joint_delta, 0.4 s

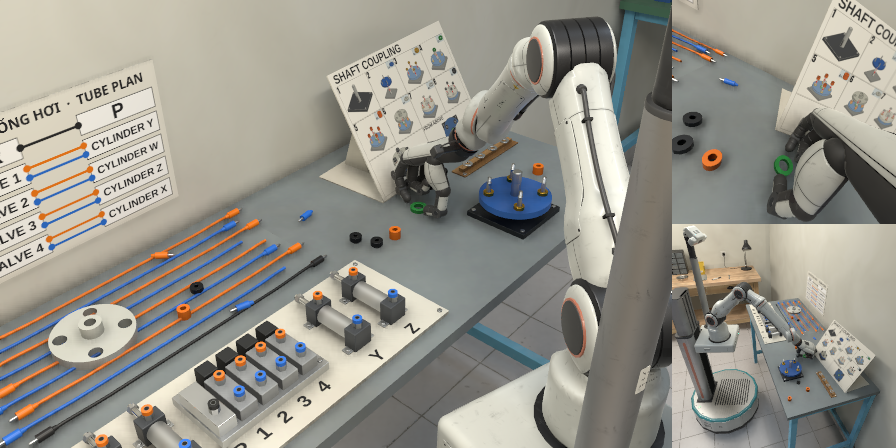R joints 24 40 92 47 34 -81, 727 -168 0, -1 14 -99, 99 11 0, 28, tips 23 32 155, 23 101 156, 9 62 105, -14 57 94, -31 56 84. Torso joints 516. Base. Camera -376 625 880, 73 -39 -56, -50 -87 -4

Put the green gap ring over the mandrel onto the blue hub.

R501500500501500499485t502512500i501490500m500500500r500500500l501500500 B500500500
